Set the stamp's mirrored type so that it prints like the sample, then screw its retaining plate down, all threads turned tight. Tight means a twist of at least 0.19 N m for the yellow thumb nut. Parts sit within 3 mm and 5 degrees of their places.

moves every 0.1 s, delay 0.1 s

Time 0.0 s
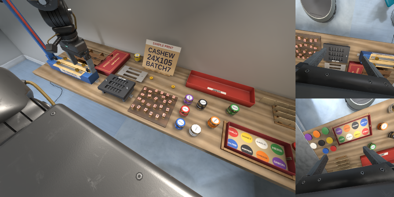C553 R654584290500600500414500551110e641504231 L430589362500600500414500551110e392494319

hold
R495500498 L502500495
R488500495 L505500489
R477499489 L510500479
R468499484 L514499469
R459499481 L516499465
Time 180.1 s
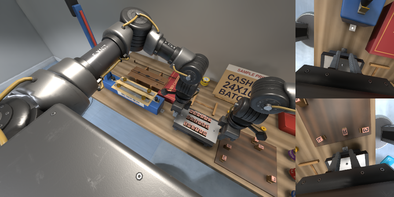C553 R589639302501600499448500415027e630542268 L542639331498600501552500585027e493544353

R495502503 L504502497
hold
hold
L505499496
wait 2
R498499501 L502499498
R501499499 L499499500
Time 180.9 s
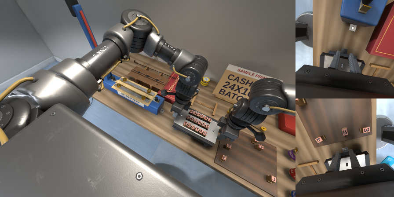C553 R589640302501600499448500415027e630543268 L542640331499600501552500585027e493545353

R504499497e506497494 L496499502
R506498496e504495495 L493498504
R504492497 L495492503
R502484499500499500509 L497484502
R503474503500494500500 L496473501e495476500
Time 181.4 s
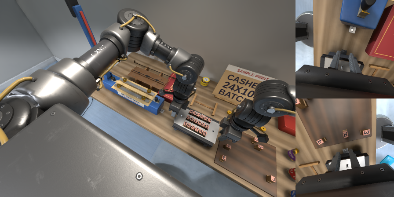C553 R591637301500600500448500414027e632539266 L540637332500600500552500585027e489543354

R506471507500486500500 L491466503e490462500
R512477515500472500500 L478467508e477464504
R517487521500458500500 L465473514e461474510
R519495525500451500500 L457478517e454482511
R520499527500450500500 L454480519e451484509
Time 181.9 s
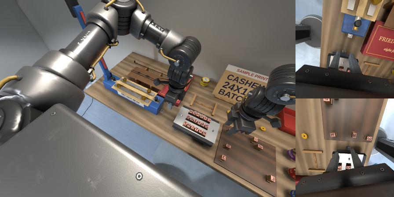C553 R597628308500600500492500400036e631531266 L529624336500600500552500585027e475528358

R521500527500449500500 L453481518e450486506
R522499526500449500500 L454481517e447487504
R521499525501449500500 L455481517e447488501
R521500526501449500500 L454482518e448488497
R521500526501449499500e488504512 L454482518e450481492
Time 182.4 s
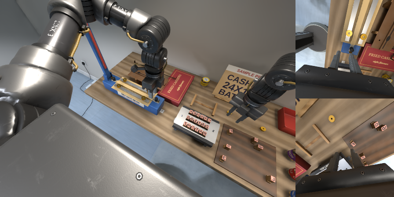C553 R608628321499600500574500432036e624528271 L505614345501600500552500585027e447521359

R522500526501449499500e491512511 L455482517e452482489
R521501525500449500500e489515513 L461483515e457489489
R521503525500449500500e485515515 L468486512
R520509524500449500500e484521516 L476490510
R517517521501449500500e483527516 L484494507
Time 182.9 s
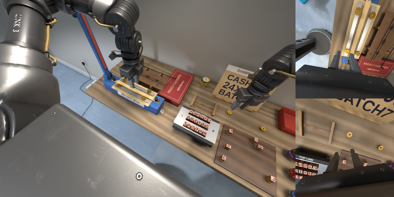C553 R620630336500600500597501526036e617536278 L484605353501600500552500585027e426516353

R513524516501449500500e484532513 L492497503
R511529511501451499500e485534511
R507531506500463499500e485533509
R503529504500476500500
R500526502500488500500
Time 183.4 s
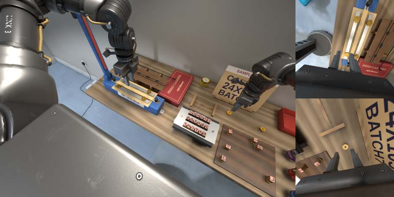C553 R624643341500600500558500582036e609553284 L482605354500600500552500585027e424517353

R501516501
R500510499
hold
hold
hold
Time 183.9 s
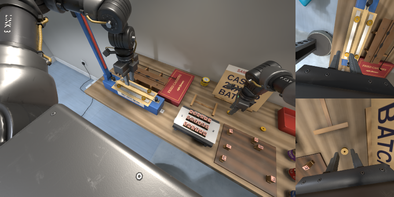C553 R624649341500600500552500585036e608556285 L482604354500600500552500585027e424516353

hold
R500506500 L500500500
R500512499
R500514498
R500511499
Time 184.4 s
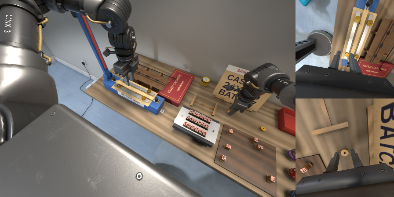C553 R624653341500600500552500585036e607559285 L482604354500600500552500585027e424516353

R500507500
R500504500
hold
hold
R500500500500500500464
hold
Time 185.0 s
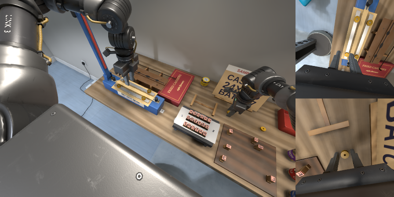C553 R624655341500600500553500585036e606561285 L482604354500600500552500585027e424516353

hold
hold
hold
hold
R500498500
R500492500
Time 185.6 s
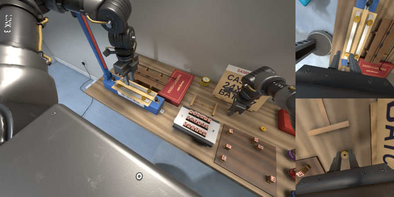C553 R624654341500600500552500585023e606560285 L482604354500600500552500585027e424516353

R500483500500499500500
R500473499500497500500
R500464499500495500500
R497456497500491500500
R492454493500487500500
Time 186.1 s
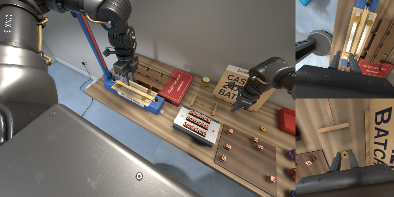C553 R624640341500600500546500589023e611547283 L482604354500600500552500585027e424516353

R481462484500485500500
R470475474499485501500
R463488468499486501500
R461496467499486500500
R460501466500485500500
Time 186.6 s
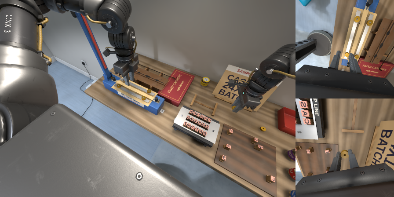C553 R607628327501600500518499598023e622532274 L482604354500600500552500585027e424516353

R459503466500485501500
R459506467499486501500
R461507468499486500500
R465508471499487500500
R471507476499489501500
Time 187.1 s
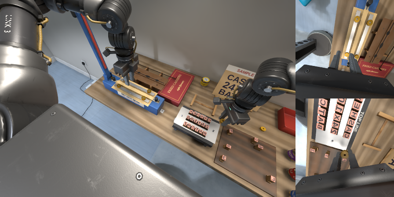C553 R589631312501600500495500600023e624530272 L482604354500600500552500585027e424516353

R479506482500492501500
R487504488500495500500
R493502494
hold
hold
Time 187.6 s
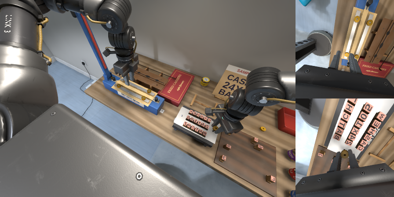C553 R582632306500600500487500599023e623531273 L482604354500600500552500585027e424516353

hold
hold
R501504499
R501507498
R500508499
R500507500
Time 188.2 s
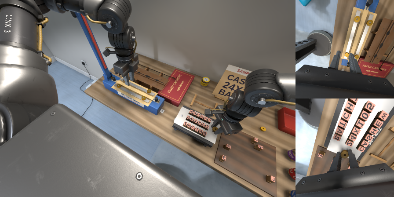C553 R583635306500600500487500599023e623533273 L482604354500600500552500585027e424516353

R500506500
R500507500
R501505500
hold
hold
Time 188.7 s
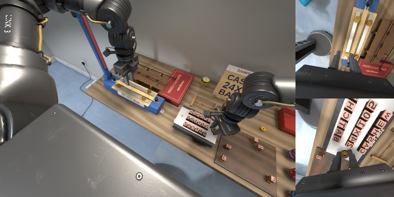C553 R583637306500600500487500599023e623535274 L482604354500600500552500585027e424516353

R501502499500524500500
R501502500500549500500
R501502500500561500500
R501502499500564500500e504510498
R501502499500564500500
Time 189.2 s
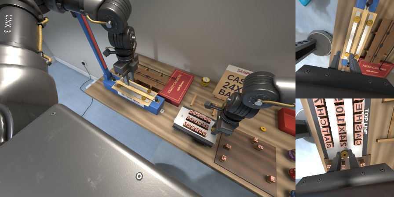C553 R582637306500600500560500580023e625538273 L482604354500600500552500585027e424516353

R501502499500563500500
R501502499500563500500
R501502499500561500500
R501502499500547500500
R501502499500532500500e502503499
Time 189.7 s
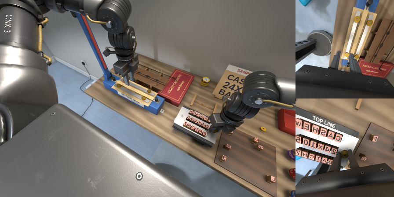C553 R583637306500600500599500490023e626544272 L482604354500600500552500585027e424516353

R501502499500524500500
R501502499500521500500e498498501
R501502499500521500500e498495501
R501502499500524500500
R500502499500538500500e500502500
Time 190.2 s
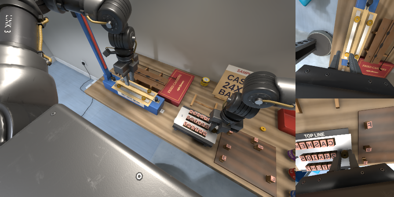C553 R583637306500600500587500451023e626542272 L482604354500600500552500585027e424516353

R500502499500553500500
R500502499500561500500e499498501
R500502499500563500500
R500502499500563500500
R500502499500563500500e498501501
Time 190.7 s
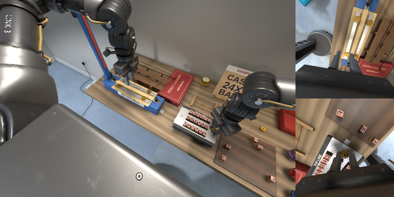C553 R583637306500600500491500400023e627544272 L482605354500600500552500585027e424516353

R500502499500563500500e497497502
R500502499500563500500
R500502499500564500500e501499500
R500502500500559500500e499496501
R500502500500538500500
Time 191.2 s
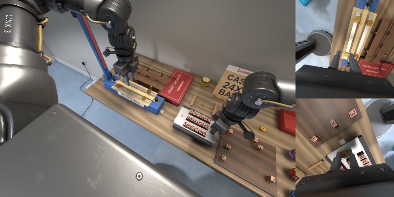C553 R583637306500600500412500453023e626542272 L482604354500600500552500585027e424516353

hold
hold
hold
R500500500
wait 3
R500500500500500500510
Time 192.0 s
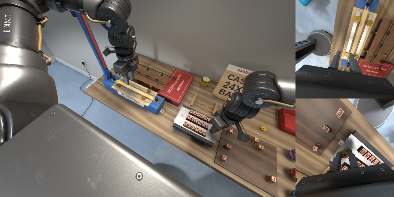C553 R583636306500600500407500464023e626542272 L482604354500600500552500585027e424516353

R500500500500500500507
hold
hold
R500500500500499500500
R500498500500480500500
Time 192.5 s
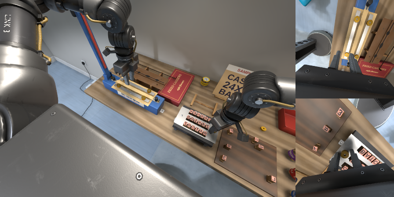C553 R583636306500600500407500464033e626542272 L482604354500600500552500585027e424516353

R500495500500456500500
R500493500500442500500e498485500
R501493500500439500500e497482500
R500495499500438500500
R500497499500437500500
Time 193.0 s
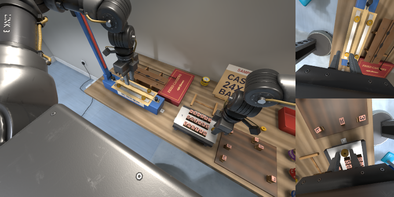C553 R583633306500600500475500403030e625535272 L482604354500600500552500585027e424515352

R500499500500437500500
R500500500500437500500e494491503
R500500500500438500500
R500500500500438500500
R500500500500437500500e494489502
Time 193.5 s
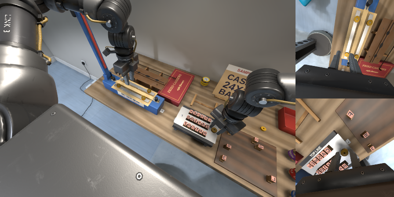C553 R583633306500600500569500427030e623531273 L482604354500600500552500585027e424516353

R500500500500437500500
R500499500500437500500
R500500500500438500500e494490502
R500502500500437500500
R500505499500437500500e497499502
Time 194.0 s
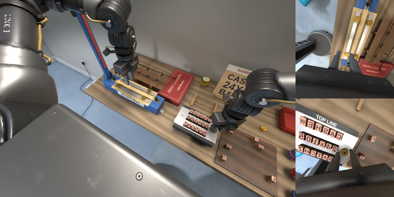C553 R583634306500600500591500541030e619526274 L482604354500600500552500585027e424516353

R500507500500437500500e501504501
R500507500500438500500e501505501
R500505500500437500500e503507500
R500502500500439500471e501502500
R500500500500458500500
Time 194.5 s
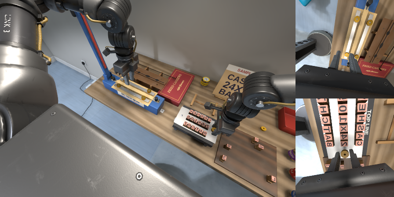C553 R583636306500600500503500600030e619528275 L482604354500600500552500585027e424516352

R500500500500482500500
hold
R500500499500501500500
R500500499500520500500
R500500499500544500500
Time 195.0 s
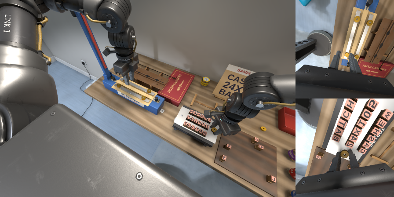C553 R583636306500600500490500599024e619528275 L482604354500600500552500585027e424516352

R500500499500559500500e504509499
R500500500500562500500
R500500500500562500500
R500500500500563500500
R500500500500563500500e505509498
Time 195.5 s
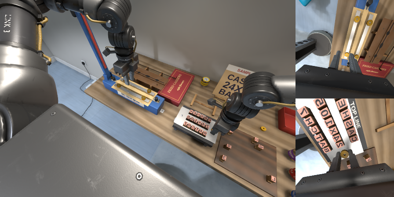C553 R583636306500600500587500550024e622533274 L482604354500600500552500585027e424516353

R500500500500563500500
R500500500500563500500
R501500500500563500500
R501500500500562500500e505508497
R501500500500562500500
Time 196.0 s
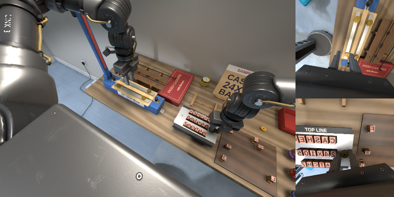C553 R582637306500600500588500453024e625539273 L482604354500600500552500585027e424516352

R501500500500563500500
R501500500500563500500
R501500500500563499500e503507499
R501500500500563499500e499498501
R501500499500562499500e499495501
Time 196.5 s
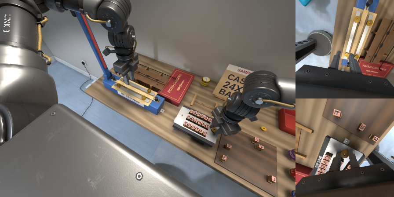C553 R582637306500600500495500400024e626542272 L482604354500600500552500585027e424516353

R501500499500562500500
R501500499500562500500e501505499
R501500499500561500500e498496501
R501500499500543500500
R501500499500519500500
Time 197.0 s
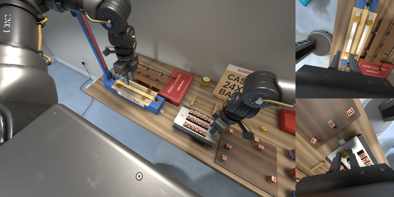C553 R583637306500600500408500462024e626542272 L482604354500600500552500585027e424516353

hold
hold
R501500499500500500510
R501500499500499500506
hold
hold
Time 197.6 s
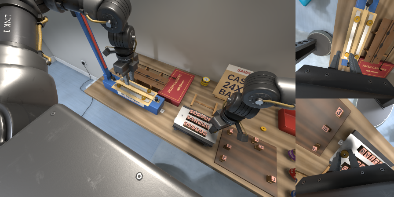C553 R583637306500600500406500465030e626542272 L482604354500600500552500585027e424516353

R500500499500498500500
R499497499500480500500
R499494500500456500500e496487502
R500492500500441500500e495484502
R500492500500438500500e494483502
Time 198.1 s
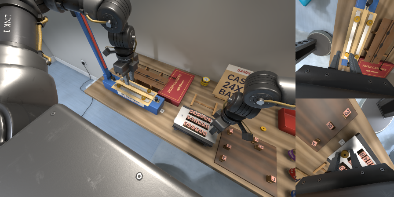C553 R583635306500600500428500431030e625538272 L482604354500600500552500585027e424516353

R500495500500438500500
R500498500500437500500
R500500500500437500500
R500500500500437500500e495489502
R500500500500438500500
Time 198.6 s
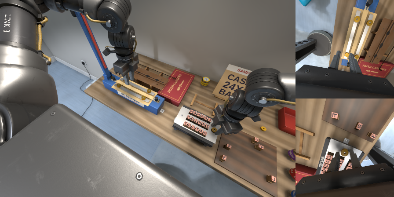C553 R583633306500600500542500409030e623532273 L482604354500600500552500585027e424516353

R500499500500438500500
R500500499500438500500e494489502
R500500500501438500500
R500499500501437500500
R500499500500438500500e494489502
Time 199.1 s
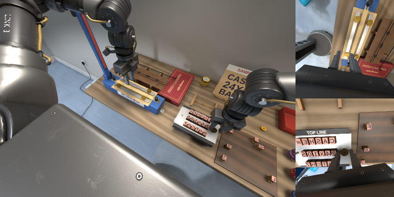C553 R583633306500600500600500498030e620527274 L482604354500600500552500585027e424515352

R500502500500438500500
R500505500500437500500e500503501
R500507500500438500500
R501508500500438500500e500508502
R500505500500438500500e501505501
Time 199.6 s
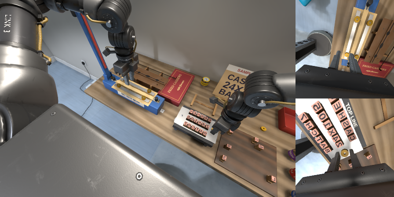C553 R583635306500600500555500583030e619527275 L482604354500600500552500585027e424516353

R500502499500439500470
R500500500500457500500
R500500500500481500500
R500500500500496500500
R500500499500501500500
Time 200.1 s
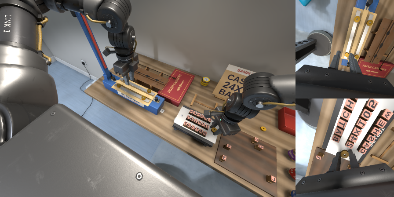C553 R583637306500600500487500599024e619527275 L482604354500600500552500585027e424516353

R500500499500520500500
R500500499500544500500
R500500499500559500500
R500500500500563500500e507509497
R500500500500563500500
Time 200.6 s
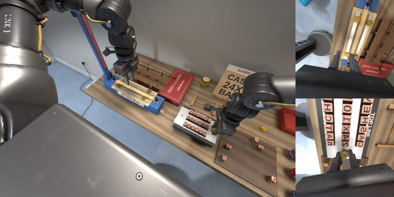C553 R583637306500600500548500588024e621531274 L482604354500600500552500585027e424516352

R500500500500562500500
R500500500500562500500e505509498
R500500500500563500500
R501500500500562500500
R501500500500563500500
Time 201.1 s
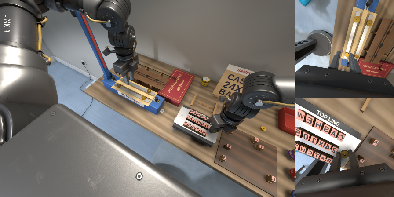C553 R583637306500600500599500485024e624536273 L482604354500600500552500585027e424516353

R501500500500563500500e504509498
R501500500500563500500
R501500500500563500500
R501500500500563500500e503509498
R501500500500563500500
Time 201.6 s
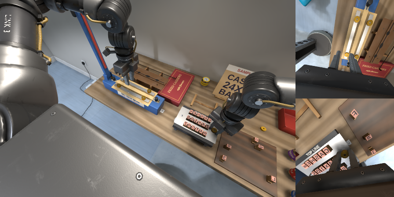C553 R583637306500600500539500408024e626541272 L482604354500600500552500585027e424516352

R501500499500562499500
R501500499500562499500e499498501
R501500499500563500500
R501500499500562500500e500500500
R500500500500561500500e497496502
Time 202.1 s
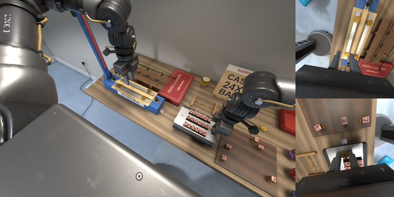C553 R583637306500600500426500433023e626543272 L482604354500600500552500585027e424516353

R500500500500542500500
R500500500500519500500
hold
hold
R500500500500500500510
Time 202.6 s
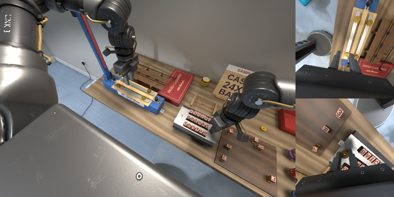C553 R583637306500600500406500465023e626542272 L482604354500600500552500585027e424516353

R500500500500500500507
hold
hold
R500500500500498500500
R500497500500479500500e498491501
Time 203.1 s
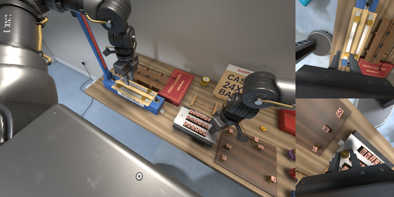C553 R583637306500600500406500465030e626542272 L482604354500600500552500585027e424516353

R500494500500456500500
R500492500500442500500
R500492500500438500500e497484500
R500494499500438500500e495484501
R500497499500437500500e494487502
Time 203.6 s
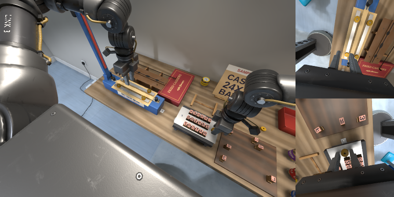C553 R583634306500600500465500407030e624534273 L482604354500600500552500585027e424516353

R500499500500437500500
R500500500500438500500
R500500500500438500500
R500500500500437500500e494489502
R500500500500437500500
